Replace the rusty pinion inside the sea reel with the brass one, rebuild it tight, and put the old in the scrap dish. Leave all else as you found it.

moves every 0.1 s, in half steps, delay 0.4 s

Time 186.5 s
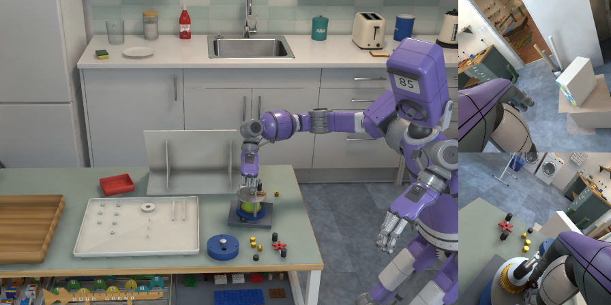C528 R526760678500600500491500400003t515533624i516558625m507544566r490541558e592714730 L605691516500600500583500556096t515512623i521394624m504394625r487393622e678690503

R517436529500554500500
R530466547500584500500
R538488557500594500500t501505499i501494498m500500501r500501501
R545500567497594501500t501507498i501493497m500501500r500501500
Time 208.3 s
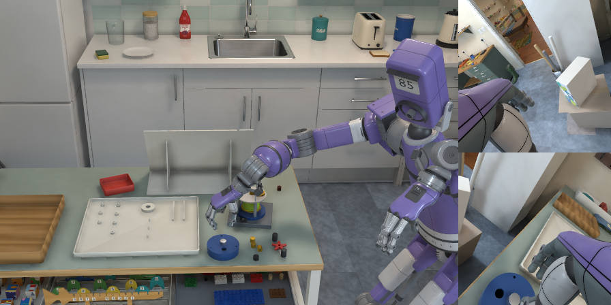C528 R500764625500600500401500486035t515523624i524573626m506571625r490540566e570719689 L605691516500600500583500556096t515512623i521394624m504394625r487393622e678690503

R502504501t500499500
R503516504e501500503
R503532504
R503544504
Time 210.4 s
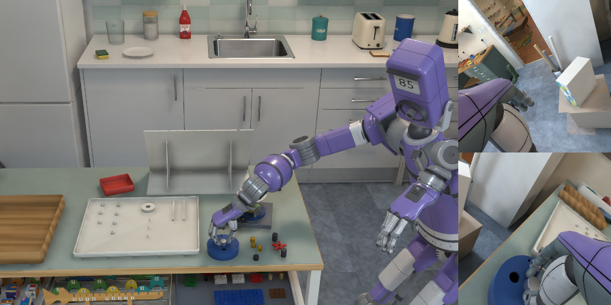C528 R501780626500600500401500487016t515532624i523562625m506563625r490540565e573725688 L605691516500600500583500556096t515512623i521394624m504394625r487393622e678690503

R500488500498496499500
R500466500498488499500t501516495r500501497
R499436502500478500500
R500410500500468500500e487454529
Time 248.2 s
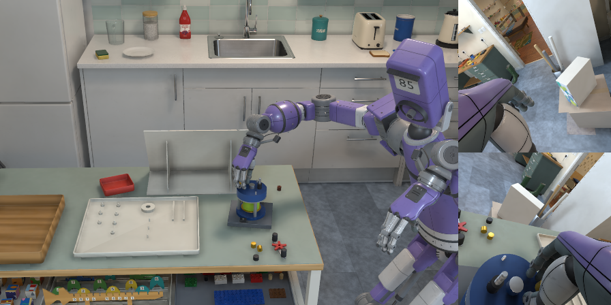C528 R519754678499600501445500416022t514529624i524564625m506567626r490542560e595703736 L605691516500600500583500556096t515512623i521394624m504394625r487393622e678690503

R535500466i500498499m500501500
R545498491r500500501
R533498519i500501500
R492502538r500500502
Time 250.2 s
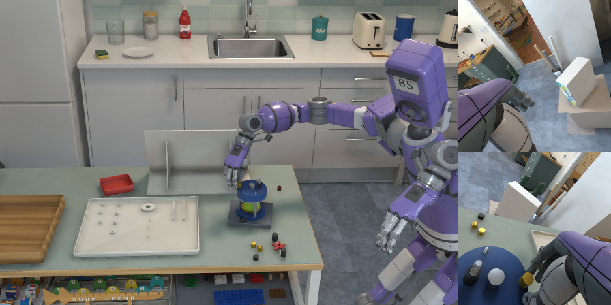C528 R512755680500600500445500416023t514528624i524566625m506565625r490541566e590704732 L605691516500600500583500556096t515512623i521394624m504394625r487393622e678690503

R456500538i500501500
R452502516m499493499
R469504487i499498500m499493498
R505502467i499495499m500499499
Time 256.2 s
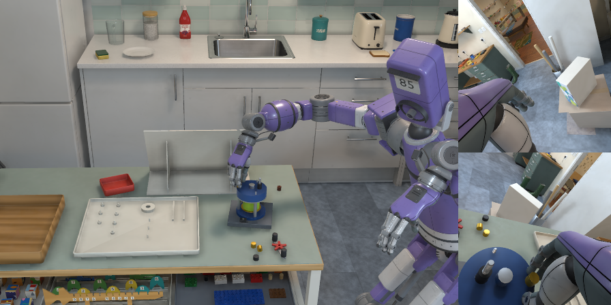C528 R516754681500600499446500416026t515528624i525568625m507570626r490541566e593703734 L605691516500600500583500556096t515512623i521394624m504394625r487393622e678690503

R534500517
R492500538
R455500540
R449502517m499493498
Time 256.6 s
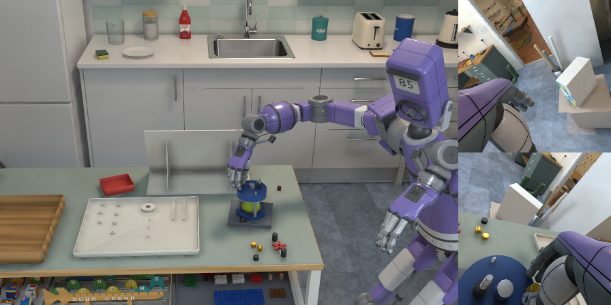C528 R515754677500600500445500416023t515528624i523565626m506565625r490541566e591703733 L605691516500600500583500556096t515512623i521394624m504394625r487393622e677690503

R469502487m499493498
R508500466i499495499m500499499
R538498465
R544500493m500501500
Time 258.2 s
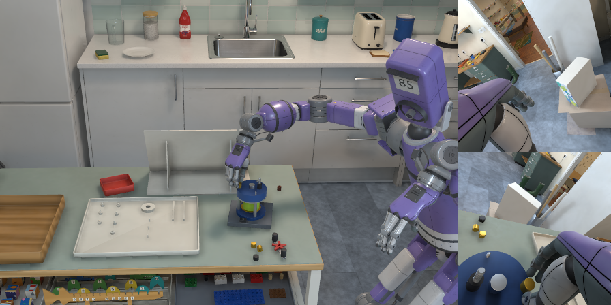C528 R514753679500600500445500416022t515528624i523565625m506565625r490541566e591703732 L605691516500600500583500556096t515512623i521394624m504394625r487393622e678690503

R514506485
R527506496
R529504514
R495500531
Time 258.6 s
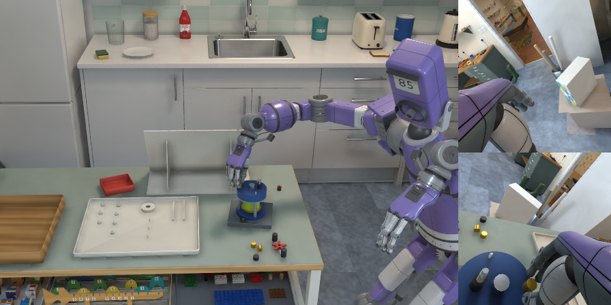C528 R514754679500600500445500416023t515528624i523566625m506565625r490541566e591703733 L605691516500600500583500556096t515512623i521394624m504394625r487393622e678690503

R460500536
R453502514
R471502486m500494498
R507500468i499496499m500499500
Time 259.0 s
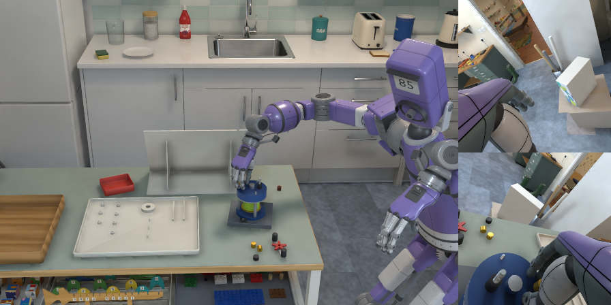C528 R519754679500600500445500416025t515528624i523566625m506570626r490541566e594702735 L605691516500600500583500556096t515512623i521394624m504394625r487393622e678690503

R537498467
R545500491
R532500516500500500500
R491500536i500501500
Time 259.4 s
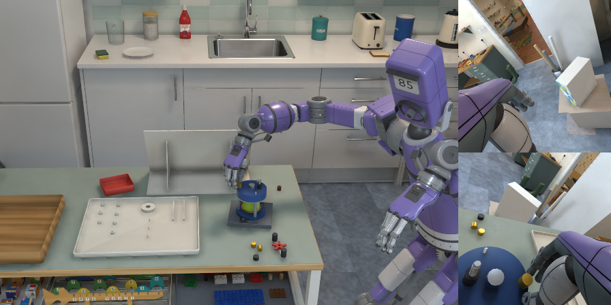C528 R512755680500600500445500416023t515528624i523566626m506565625r490541566e590704732 L605691516500600500583500556096t515512623i521394624m504394625r487393622e678690503

R456500538
R452502516m499494498
R467502490m499494498
R496500480i499495499m500499499
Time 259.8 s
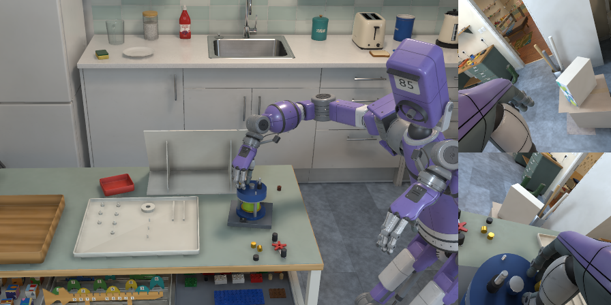C528 R519755678500600500445500416023t515528624i523565625m506566626r490541566e594703735 L605691516500600500583500556096t515512623i521394624m504394625r487393622e678690503

R516498486i500498500
R516500495i500499500m500501500
hold
hold
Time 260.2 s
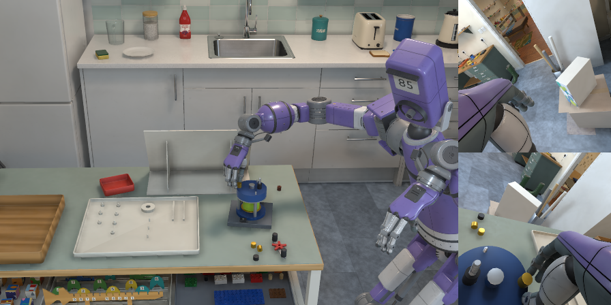C528 R512755680500600500446500416023t515528624i523567625m506565625r490541566e590704732 L605691516500600500583500556096t515512623i521394624m504394625r487393622e678690503

R500500500
Rt500503500i500498500m500498500
R502500501500502500500t500505500i500496500m500496500
R500500500500504500500i500496500
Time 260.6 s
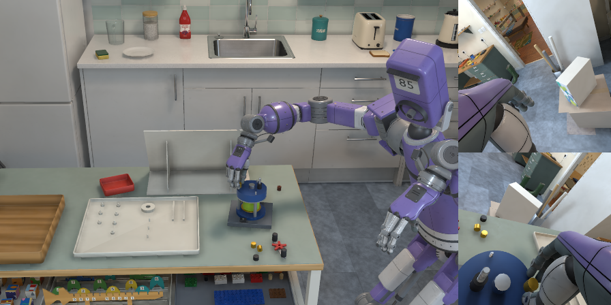C528 R514755679500600500445500416023t515528624i523565625m506566625r490541566e591704733 L605691516500600500583500556096t515512623i521394624m504394625r487393622e678690503

R500500500500508500500t500504500i500496500m500496500
R500500500500514500500t500502500i500495500m500496500e504488506
R500500500500524500500t500499500m500496501
R500500500500534500500t500503499i500499500m501500500
R500500500500550500500t501511496i499497498m500498498r500500498
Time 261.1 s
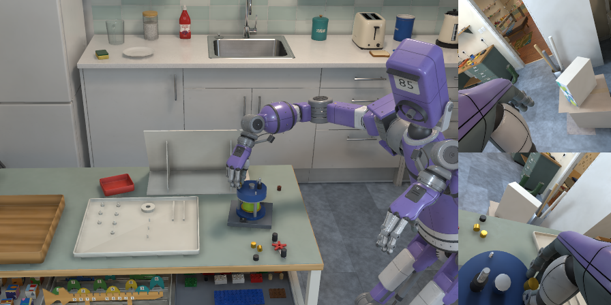C528 R514755679500600500445500417017t515531624i523563625m506563625r490541566e591704733 L605691516500600500583500556096t515512623i521394624m504394625r487393622e678690503

R500500500500564500500t502518494i499494497m500495496r500500497
R501498498500572500500t502519494i499492497m499493496
R498498499499572502500r500500497
R498498499499572502500t505516495r500500497
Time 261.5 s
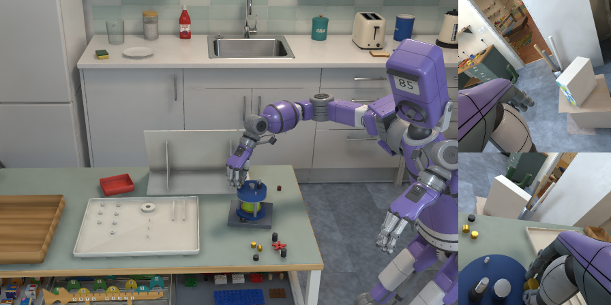C528 R514755679500600500434500425013t515531625i524559626m506559626r490541566e593702734 L605691516500600500583500556096t515512623i521394624m504394625r487393622e678690503

R498498499500572500500
R496498498500572500500t508515495m500493498r500500497
R498498499502574501500
R498498499502572501500e462510461
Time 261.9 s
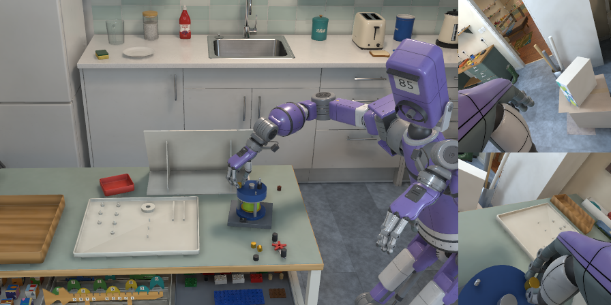C528 R515755679501600500408501461008t513536623i524558625m506559624r490541563e594701736 L605691516500600500583500556096t515512623i521394624m504394625r487393622e678690503

R498498499500574500500r500501498
R498498499500572500500t509516494r500501498
R498498499501568498500
R498498499501544498500m499493496r500501498
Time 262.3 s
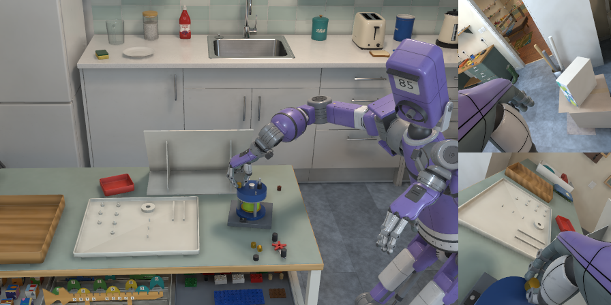C528 R515755679500600500401500510008t512535624i524557625m506559624r490541560e590704731 L605691516500600500583500556096t515512623i521394624m504394625r487393622e678690503

hold
Rt511516494i498494497r500501499
hold
R500500500500500500500
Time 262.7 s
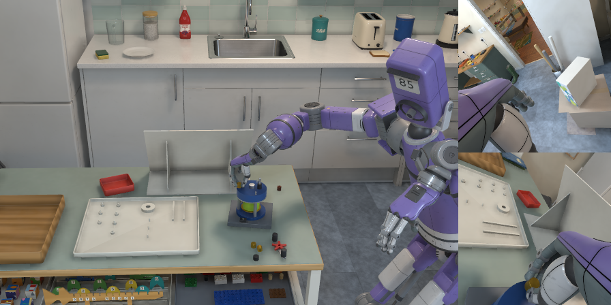C528 R515755678500600500422500562008t512536623i524557625m506559625r490542557e582707722 L605691516500600500583500556096t515512623i521394624m504394625r487393622e678690503

hold
hold
hold
Rt512516495i497492498m500492497
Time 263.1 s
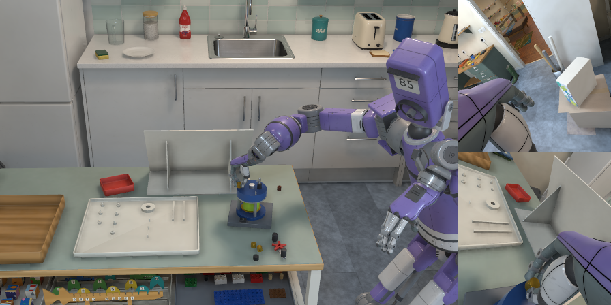C528 R515755678500600500426500568008t512536623i524557624m505559624r490543556e581708720 L605691516500600500583500556096t515512623i521394624m504394625r487393622e678690503

Rt507509498i498496499m500496499
Rt500501500i500499500m500499500
Rt499500500i501501500m500501500
Rt499499499i501502499m500502499
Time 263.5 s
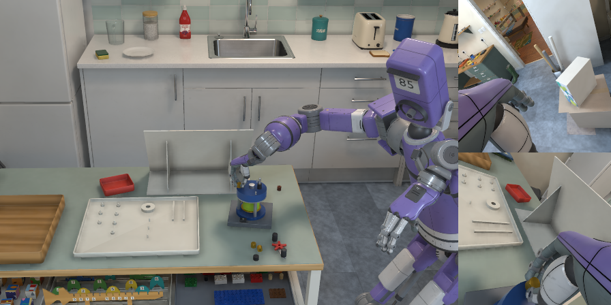C528 R515755678500600500426500567008t513536623i524558624m505560624r490543556e581708721 L605691516500600500583500556096t515512623i521394624m504394625r487393622e678690503

R500498500t500499499i500503499m500502499
Rt501498500i500503500m500503500
R500498500t501497500i500503500
R500498500m500501500
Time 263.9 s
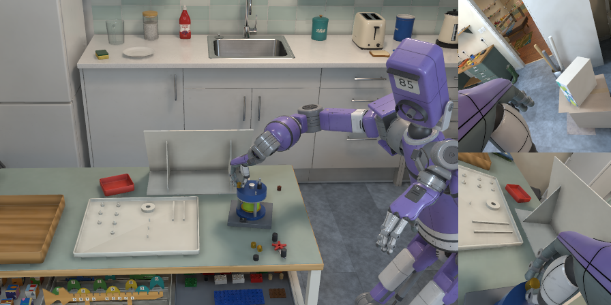C528 R514755678500600500426500567011t512534624i524559625m505561625r490543556e581708721 L605691516500600500583500556096t515512623i521394624m504394625r487393622e678690503

R500486500t501497500i500502500m500501500r500499503
R500462500t501498501i499502501m500501501r500498506
R503442490501496498500t502498501i499502501m501502501r500498508
R509432469501486498500
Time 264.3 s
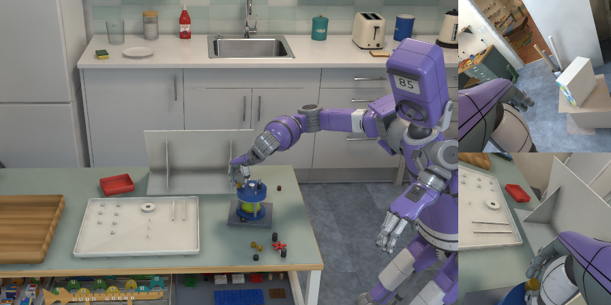C528 R514755678500600500426500568017t513531623i525562624m505564624r490543556e581708720 L605691516500600500583500556096t515512623i521394624m504394625r487393622e677690503

R514442440500474500500i500501500r500500504
R522474412500464500500r500500503e481492475
R523502395500458500500e479502467
R524514389500456500500e477510462
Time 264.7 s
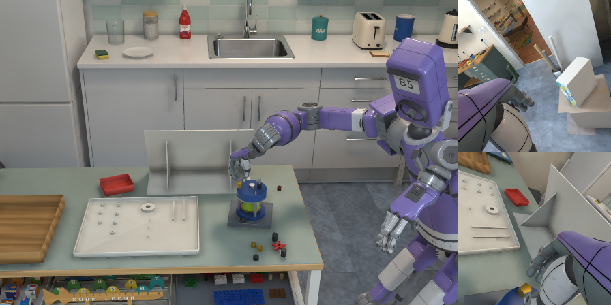C528 R515748678500600500426500567021t514529624i524565625m506565625r490541561e580705720 L605691516500600500583500556096t515512623i521394624m504394625r487393622e677690503

R526524390498456499500e479516458
R527532393498454499500e481520457
R523548406500452500500e489524468
R519572422500448500500e498532481
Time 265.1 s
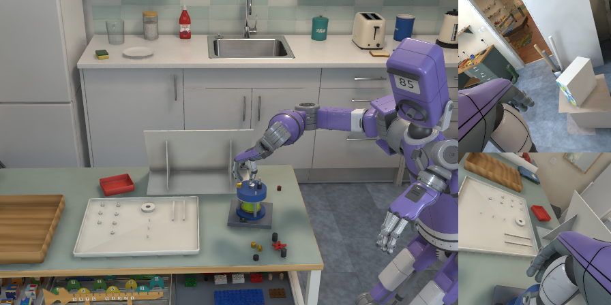C528 R519741659500600500410500544022t515528624i524565625m506566625r490540566e576704715 L605691516500600500583500556096t515512623i521394624m504394625r487393622e678690503

R513590444498450499500e509536496
R508604466498454499500e517540506
R502596487499468502500e517536511
R501578498
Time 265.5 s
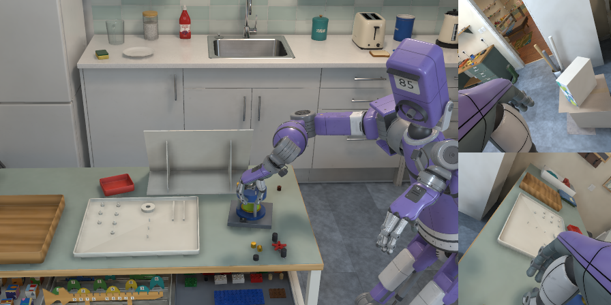C528 R524749638500600501401500512022t515528624i524565625m506566625r490540566e572708707 L605691516500600500583500556096t515512623i521394624m504394625r487393622e678690503

R501552503498496499500
R500524500
R499506502
hold
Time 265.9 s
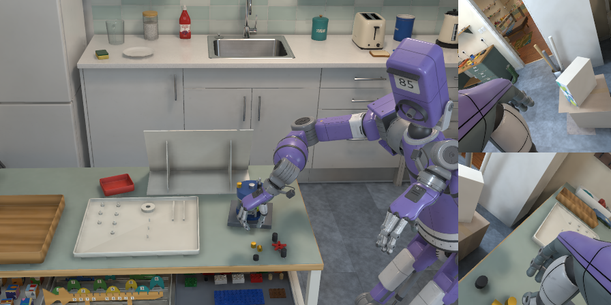C528 R526769631500600501401500484022t515528624i524565625m506566625r490540566e575715707 L605691516500600500583500556096t515512623i521394624m504394625r487393622e677690503

hold
R504518502t500498500i500502500m500502500
R506536505
R506548505
R504548504501500503500
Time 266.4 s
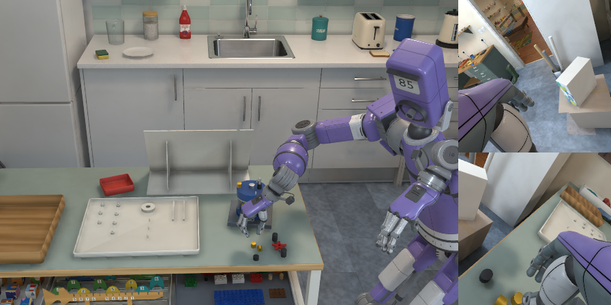C528 R526774631500600500401500483022t515528624i524565625m506566625r490540566e576718707 L605691516500600500583500556096t515512623i521394624m504394625r487393622e678690503

R504542502
R502528501
R500514500
hold
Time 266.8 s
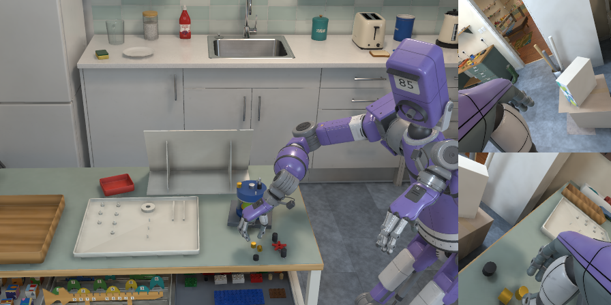C528 R527778632501600500401501483026t514527624i524567625m506567625r490540566e577721707 L605691516500600500583500556096t515512623i521394624m504394625r487393622e678690503

hold
R500500500
Rt501504500i500498500m500498500
Rt501506500i500493500m500495500
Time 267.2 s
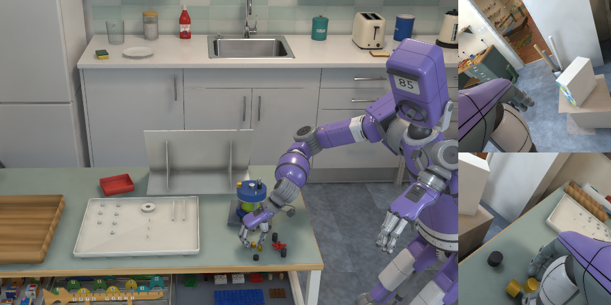C528 R527786632499600500401500483026t514526624i524567625m506567625r490540566e578724706 L605691516500600500583500556096t515512623i521394624m504394625r487393622e678690503

Ri500491500
Rt500505500i500496500m500495500
Rt500504500i500496500m500495500
Rt500500499i499500500m499500500
Rt500504498i499497499m500499499r500500499
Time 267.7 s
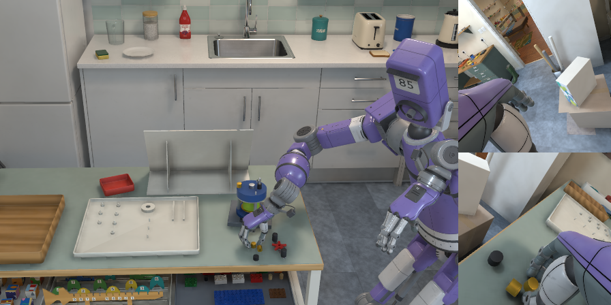C528 R527786632499600500401499483019t515530624i524564625m506565625r490540566e578724706 L605691516500600500583500556096t515512623i521394624m504394625r487393622e678690503

Rt501508497i499496498m500498498r500500497
hold
Rt501503500i500498500m500499500r500500497
Rt501504500i500497500m500499500r500500497
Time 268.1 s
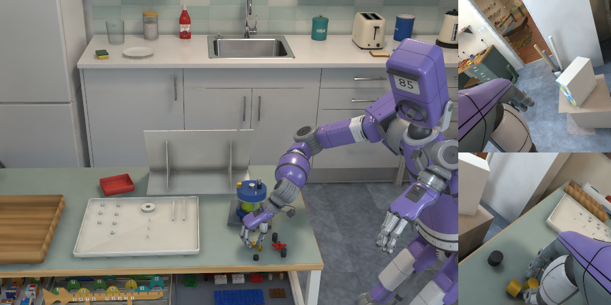C528 R527786632499600500401499483013t515533624i524560625m506561625r490540566e578724706 L605691516500600500583500556096t515512623i521394624m504394625r487393622e678690503

Rt501505499i499496499
Rt501506498m500498499r500500497
R500496500t501508498i499494499m500496499r500500497
R500476500500496500500e495482506
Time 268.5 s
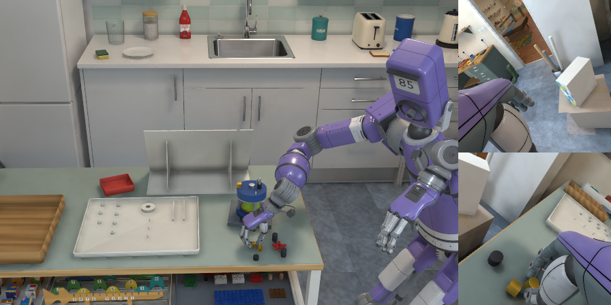C528 R527786632499600500401499483011t515534624i524560625m506561625r490540563e578724706 L605691516500600500583500556096t515512623i521394624m504394625r487393622e678690503

R498450499498492499500i499494498r500501497e492468512
R497422501499488497500t501508498
R501402503501486498500t501509497
R501390512500484500500t501510497m500496498r500501499
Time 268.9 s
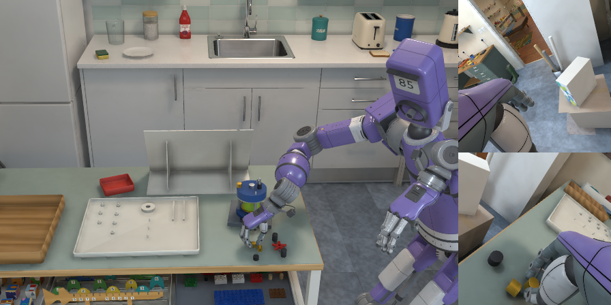C528 R527786632500600500401500483010t515535624i524559626m506560625r490541559e578724706 L605691516500600500583500556096t515512623i521394624m504394625r487393622e678690503

R502388523500482500500i499494498
R502400541500482500500t501511496m499495498r500502499e513442549
R503408560500480500500i499493498
R505430579501480498500
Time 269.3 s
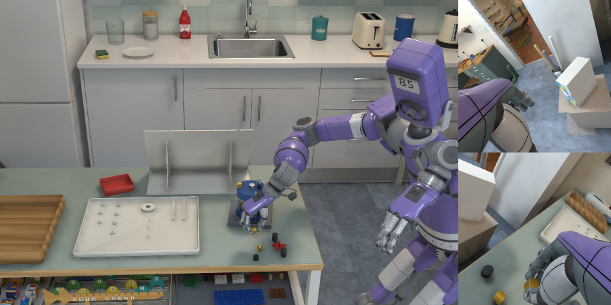C528 R527769632500600500403500474010t515535624i524559625m506560625r490542557e577716710 L605691516500600500583500556096t515512623i521394624m504394625r487393622e677690503

R506446595501480498500
R508466605500482500500
R508478609498484499500
R509484612498484499500
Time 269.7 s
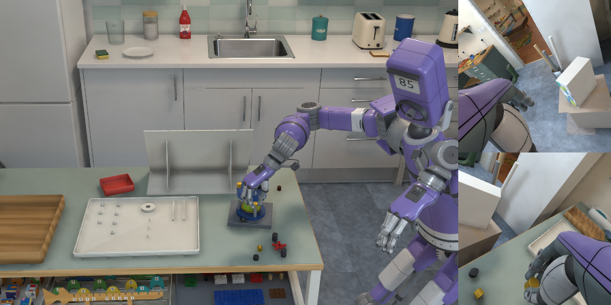C528 R528749642500600500408500461009t515535624i524559625m506559624r490543556e579705719 L605691516500600500583500556096t515512623i521394624m504394625r487393622e677690503

R507488611500484500500
R506494608503484499500
R507504598501484498500
R504522567500486500500
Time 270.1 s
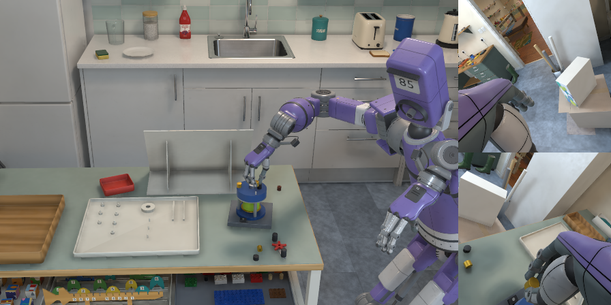C528 R529742664500600500413500450009t515535624i524558625m506559624r490544555e593698735 L605691516500600500583500556096t515512623i521394624m504394625r487393622e677690503

R503534535500488500500
R501528512
hold
hold
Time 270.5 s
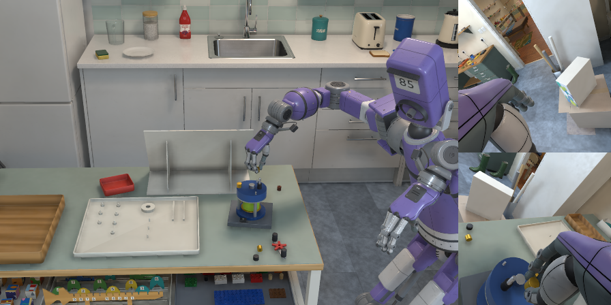C528 R531741685500600500420500441009t515535624i524558625m506559624r490544555e608694745 L605691516500600500583500556096t515512623i521394624m504394625r487393622e677690503

hold
R500512500t502510497
R502522501
R504528500
R502522501
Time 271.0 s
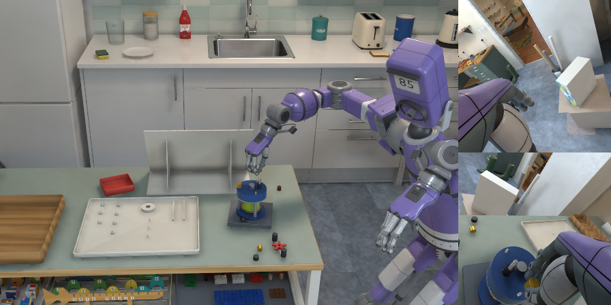C528 R531746688500600500422500437009t515535624i524558625m506559624r490544555e610693746 L605691516500600500583500556096t515512623i521394624m504394625r487393622e677690503

R502514501
hold
hold
R500500500
